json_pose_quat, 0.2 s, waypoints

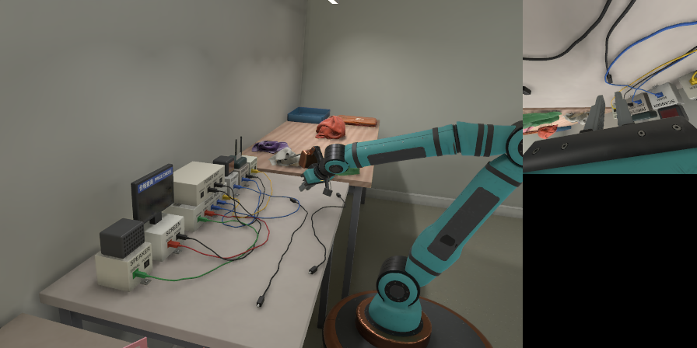R 462 -12 84, 65 -28 -70, 39 92 0, 19. Camera -219 1263 602, 54 -78 -31, -81 -58 4
{"arm": {"position": [0.462, -0.012, 0.084], "rotation": [0.378, 0.186, 0.904, -0.077], "gripper": 0.019}}

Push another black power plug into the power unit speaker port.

{"arm": {"position": [0.466, -0.012, 0.082], "rotation": [0.377, 0.190, 0.903, -0.078], "gripper": 0.016}}
